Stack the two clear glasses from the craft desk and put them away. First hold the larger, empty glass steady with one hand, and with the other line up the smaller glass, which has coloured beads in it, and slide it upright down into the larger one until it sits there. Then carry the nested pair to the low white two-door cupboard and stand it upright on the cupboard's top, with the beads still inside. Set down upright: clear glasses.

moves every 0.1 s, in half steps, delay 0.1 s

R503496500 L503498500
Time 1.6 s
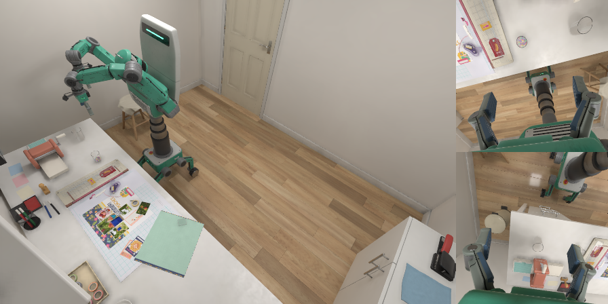C547 R248744635500600500571500430116e239706717 L288738550500600500429500570116e372674565

B500496500
B502487500
B504473500
B505460500
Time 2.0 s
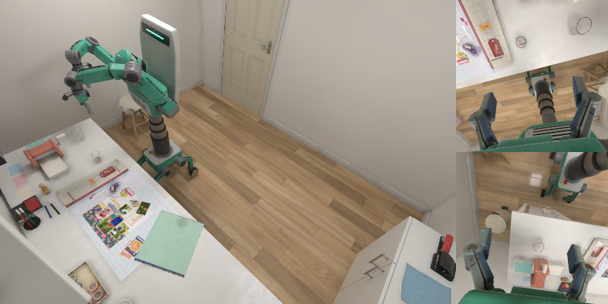C547 R247744636500600500571500430116e238706718 L286738551500600500429499570116e370674566

B506448500
B507440500
B508436501
B509435501
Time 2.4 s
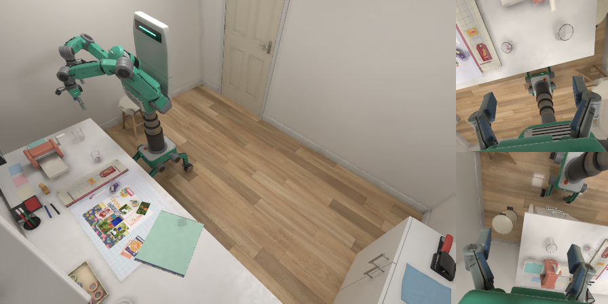C547 R228744650500600500571500430116e222707732 L268738566500600500429500570116e353675579

L506496497 B509437500
B508441500
B506449500
B505459500
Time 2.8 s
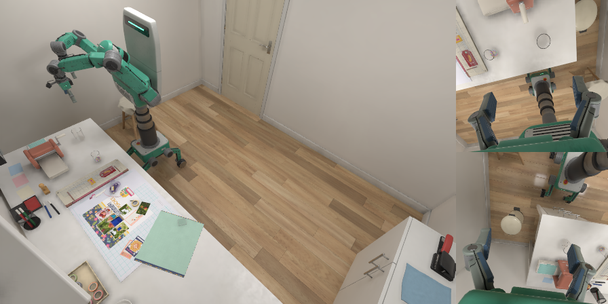C547 R206745666501600500571499430116e201706747 L246738582501600500429501570116e333674595

B504471500
B502484500
hold
hold
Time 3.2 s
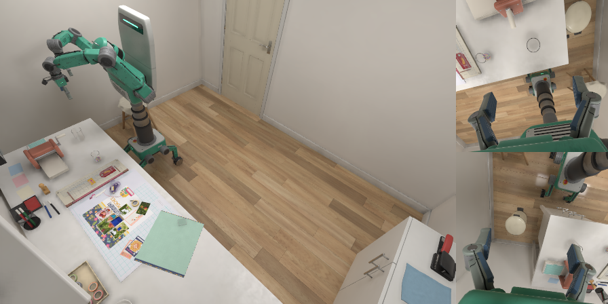C547 R198745673501600500571499430116e190705753 L238738588501600500429501570116e324674602

hold
R501498501
hold
hold
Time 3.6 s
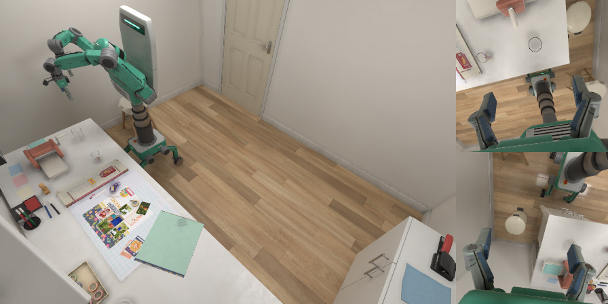C547 R200744671500600500571500430116e191705753 L240738587500600500429500570116e324674602

hold
hold
hold
hold
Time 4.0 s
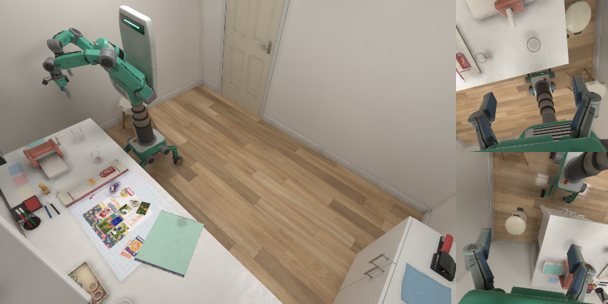C547 R199744673500600500571500430116e190706755 L239738588500600500429500570116e323674603

R512512478496512490500 L513510488500504500494 B500500500
R519530456492526477500 L522522474500508500483
R524546434489538467500 L530538459500514500500
R527550426486542464500 L536546448500518500470
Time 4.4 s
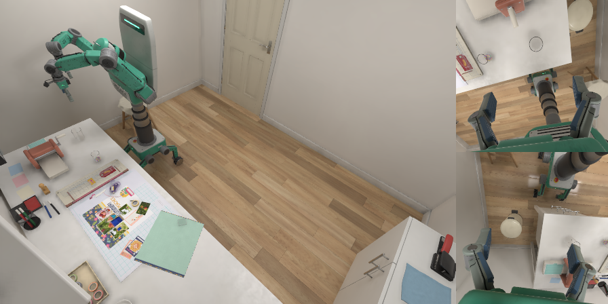C547 R201748668508600497565493424116e189706752 L241740586500600500431500572116e324674601

R532554422486544461500 L542552442500520500500
R532552422485546460500e474532475 L545554440499520501486
R532552422483546461500e473538479 L545556440500520500500
R530552423483546461500 L544556441500520500487
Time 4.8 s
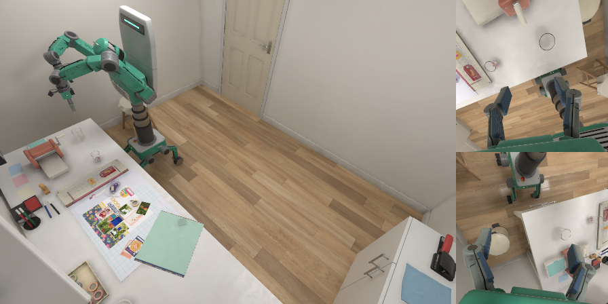C547 R207760651533592480529470409116e185710746 L249753573500600500443500582074e329674592

R530554423483546461500 L545554442500520500500
R529554422485546460500 L546556441499520501486
R529552422485546460500 L545556440499520501500
R529552422483546461500 L545554440500520500487
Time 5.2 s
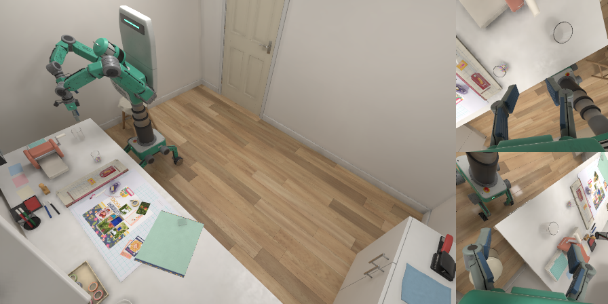C547 R212772635547578459490459410116e181716741 L258765560500600500455500590050e334677582

R529552422483546461500e477546466 L544554441500520500500e518530443
R527552423483546461500 L544554441500520500487
R526550422483548461500 L544556441500520500500
R526552422483548461500 L545556440499520501486
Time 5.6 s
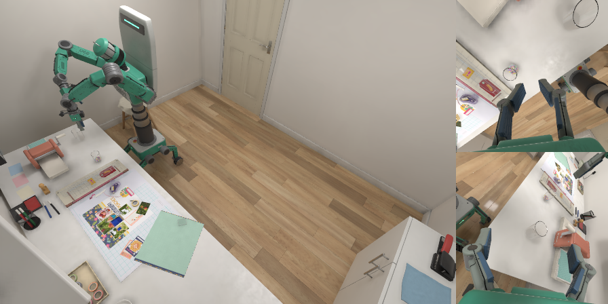C547 R217783618549559436451458424116e176724733 L266777548500600500469500595026e338682571

R527552423485546460500 L545556440499520501500
R524552426485546460500 L544556441500520500486
R520554433483546461500 L541560447500520500500
R518558443483546461500 L536566453500520500500
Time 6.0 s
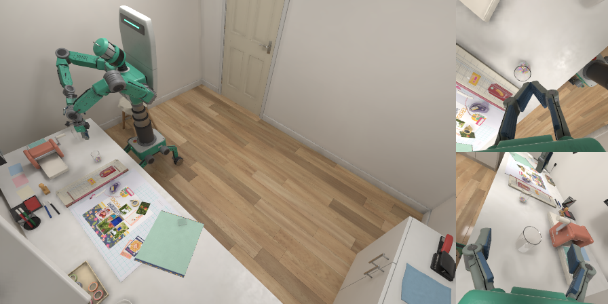C547 R222795603539539417419470449116e173735721 L275789535500600501483499599000e343688561

R513558458485548460500e498614456 L527568467e497528476
R507554472486546461500e504612466 L518566478497504500500e487540471
R503546486486540467500 L507554490497502500500e485536475
R500538494490532474500 L503542497
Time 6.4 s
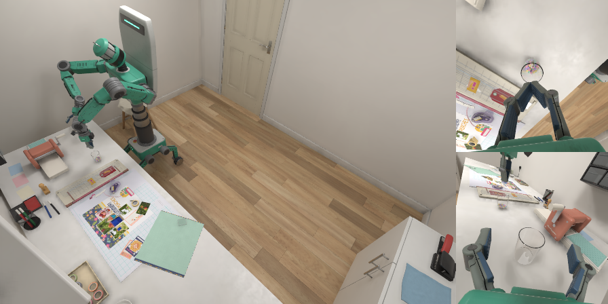C547 R224807594519523404403492479116e172757711 L280804529500600500490500600000e343695554

R501520499492520486500 L501520501
hold
R501498501
hold
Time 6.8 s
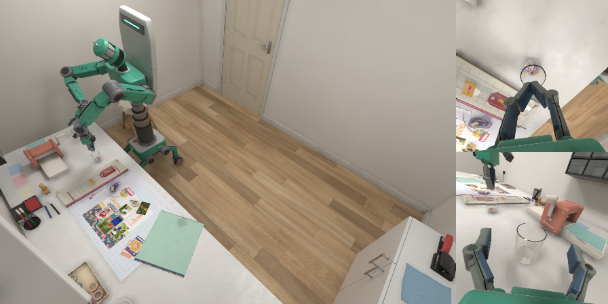C547 R224811594509517402400500491116e174768710 L280808528500600500491500600000e341699552

hold
hold
R501496501
R501494501 L503494503
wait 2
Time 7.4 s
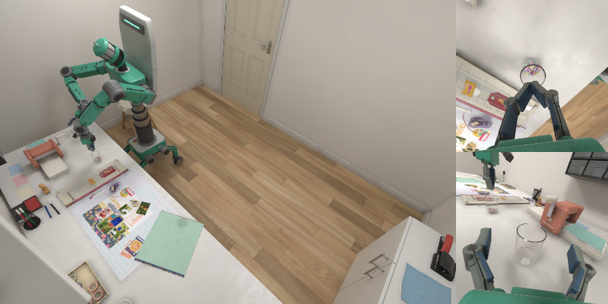C547 R224811593509517402400500491116e174768710 L280808529500600500491500600000e341699552

hold
R502512487500500500495 L498514504
R504526472500500500489 L497528506
R506536462 L497534503
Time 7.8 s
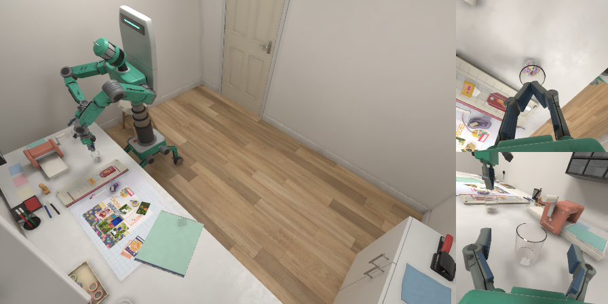C547 R224813592509517402400500491116e174769709 L280810529500600500491500600000e341699552

R505534461500500500482 L499526501
R506528465 L501520501
R504520469500500500492 L501520501
R503514473 L501520501
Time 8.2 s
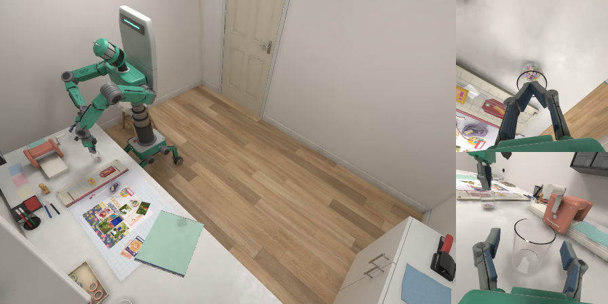C547 R225820584509517402400500491094e177775702 L279816529500600500491500600000e337702551

R502510476 L501520501
R503504486 L501510501
hold
hold
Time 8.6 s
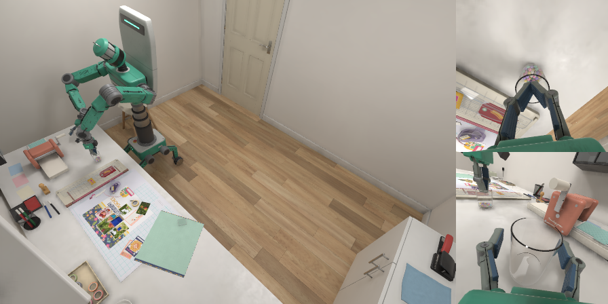C547 R226822579509517402400500491090e179777697 L279819529500600500491500600000e336704550

R500498503500500500460 L500496503500500500534
hold
hold
hold
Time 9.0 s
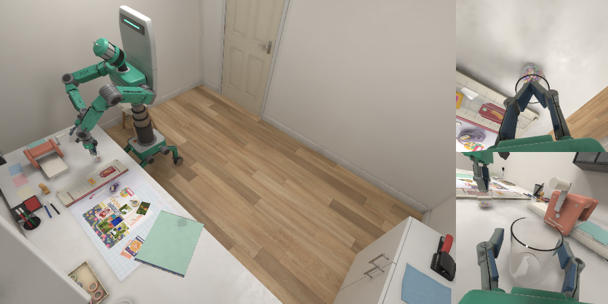C547 R226822579509518402400500491083e179777697 L279819529500600500491500600000e336704550

hold
hold
hold
hold
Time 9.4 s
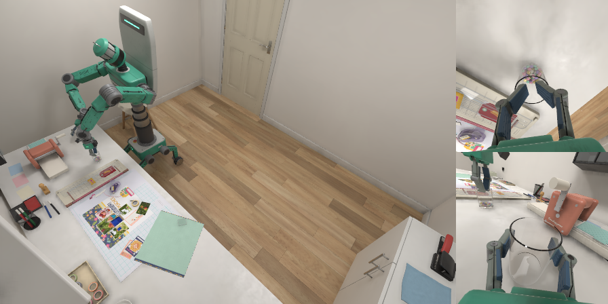C547 R226822579509518402400500491063e179777697 L279819529500600500491500600025e336704550

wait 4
R500496503
hold
hold
hold
L501462504
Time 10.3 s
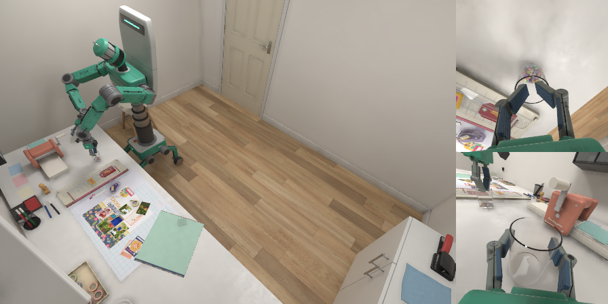C547 R225822579509518402400500491063e179777697 L279819529500600500491500600025e336704550

L500428506
L490400512499500499500
L481398523500500497500e515462525
L459406541500500497500
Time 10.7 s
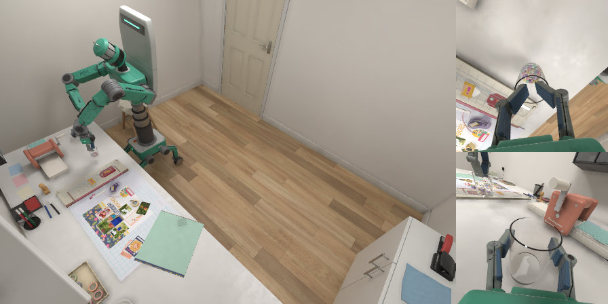C547 R226822579509518402400500491063e179777697 L278805530500600500491500600025e339698554

L442424558
L428452572502500496497
L422472577502500496496
L420488582500500497508
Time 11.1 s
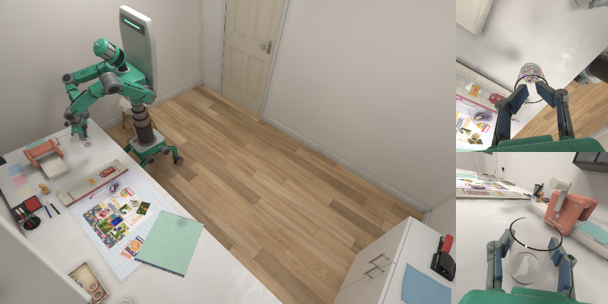C547 R225822579509518402400500491063e179777697 L266792542503600500491500600025e335691561

L419494583
L419498583500500500510e428520534
L420498582501500499500
L420498579501500499490
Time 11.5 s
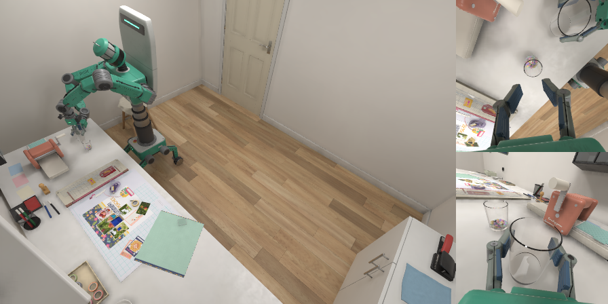C547 R225822580509518402400500491063e179777697 L248791559504600500491500600042e320692570

L422498580
L422498580500500500500
L427500575
L445508556500500500500
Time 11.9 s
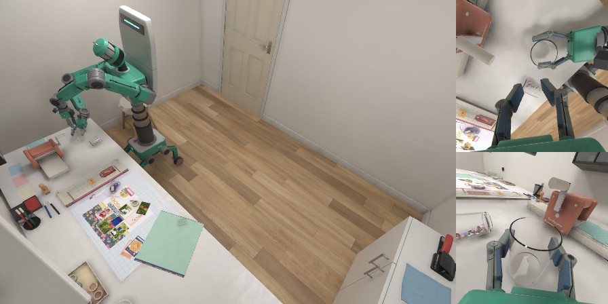C547 R225822580509518402400500491063e179777697 L234791573506600500491500600034e306697580

L466518534500500500500
L488514514
L500504503
hold
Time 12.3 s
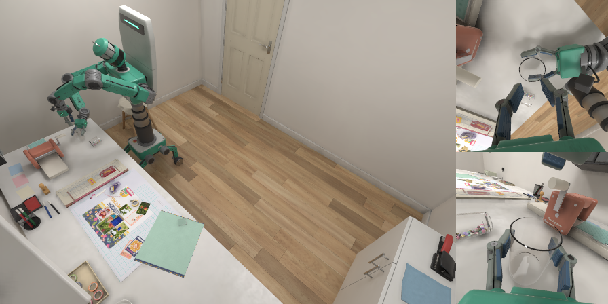C547 R225822580509518402400500491063e179777697 L225794582506600500491500600034e298702586

hold
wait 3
L504496499
hold
hold
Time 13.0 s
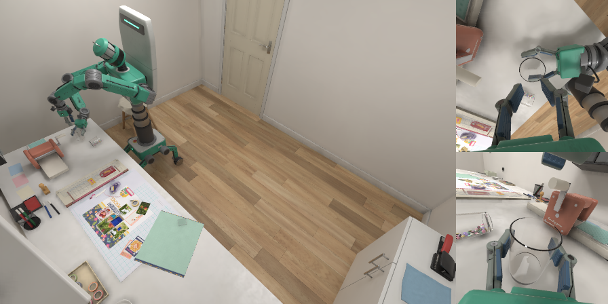C547 R225822580509517402400500491063e179777697 L225794581506600500491500600034e299702585

hold
L528502498497488508508
L552506498491478517516
L570506496488472522500e549438512
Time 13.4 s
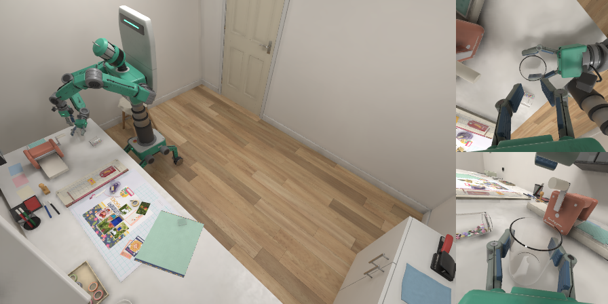C547 R225822580509518402400500491063e179777697 L228795581503600499485501599034e300700585

R504496502 L568506497488470522525
L567508496488470522500
L567508496486470521510
L568506497486472521500
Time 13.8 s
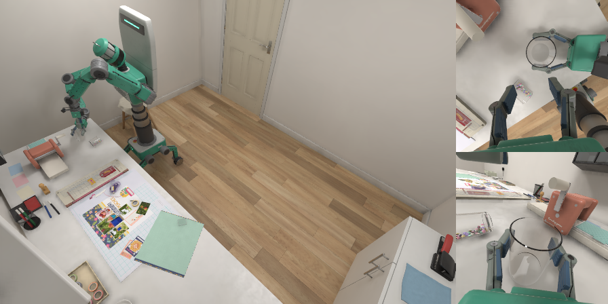C547 R225822580509517402400500491063e179777697 L240797580490599490467506594059e310687591

L562506497489474521500
L541502498494482514500e509484527
Le508500479
Le511508449
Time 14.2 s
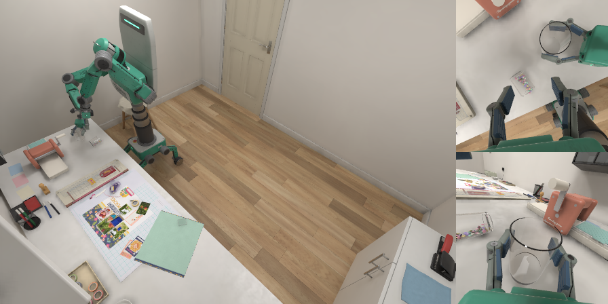C547 R225822580509517402400500491063e179777698 L251799580479596480450507586067e313679604

L501500499e511512441
Le513514437
Le514518433
Le517524427
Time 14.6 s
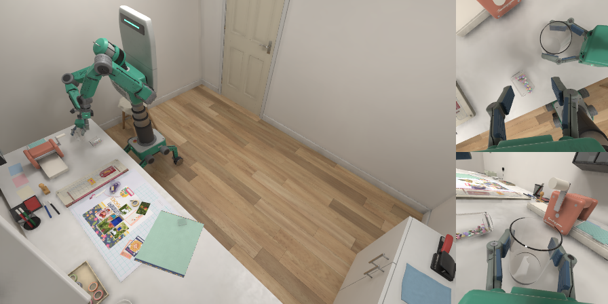C547 R225822580509518402400500491063e179777697 L252799580479596480449507586067e316680594

Le518530421
L507498499499498501508e517530430
L526504498494488508500e508502488
L544512498491478517515
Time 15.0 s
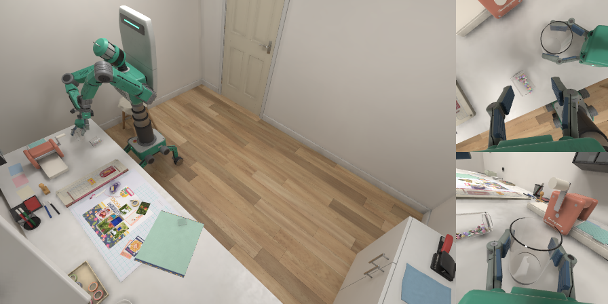C547 R225822580509518402400500491063e179777697 L252799579479596479449507586067e321685580

L548516499488474519500
L541520498489476518500e463480605
L538532495491474517500e466508537
L536550492491472519500e474542442
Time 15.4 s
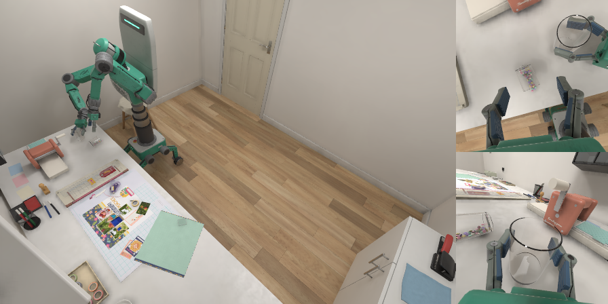C547 R225822580509517402400500491063e179777697 L261803579471590467434506575082e317679598

L527562491489472521500e466566407
L516564491489474521503e455576422
L509548495491480517500e457564456
L506524500e475536482
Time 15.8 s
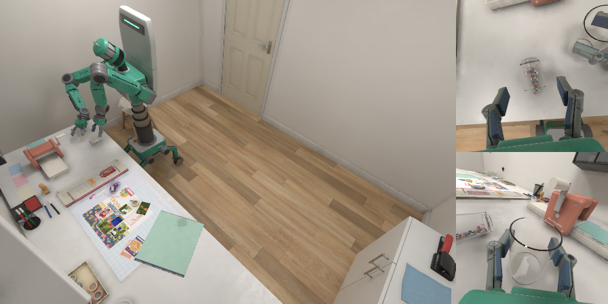C547 R225822579509518402400500491063e179777697 L265816577467583455420501560082e310690585

Le493510495
L501496501500500500503
hold
hold
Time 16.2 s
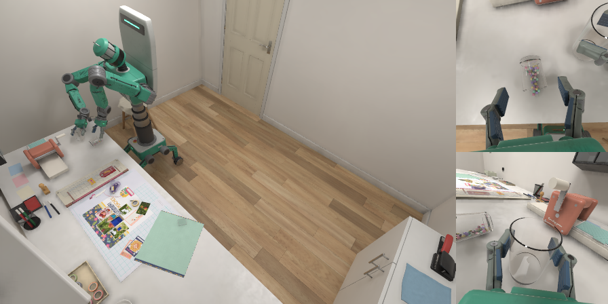C547 R225822580509518402400500491063e179777697 L266818577467582453419500558085e307694583

hold
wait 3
L493520487e496534460
L484542474500502500497e488558440
L482552468
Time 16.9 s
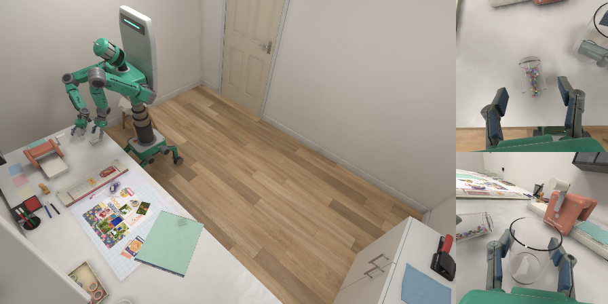C547 R225822580509517402400500491063e179777697 L265819576466582453419500559085e307696580

L483544475500502503490
L487534482
L491526484
L495514488500500500500
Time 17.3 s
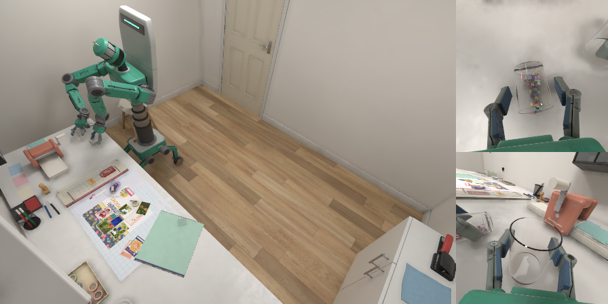C547 R225822580509518402400500491063e179777697 L260830570466582454420500559075e304707572

L500504497
hold
L503498503500500500468
L503498500
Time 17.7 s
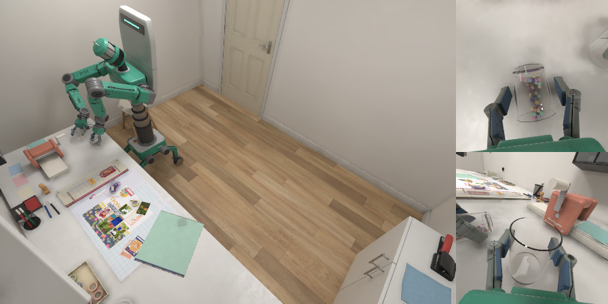C547 R225822580509517402400500491063e179777698 L260831569466582454420500559075e303709572

hold
hold
hold
hold
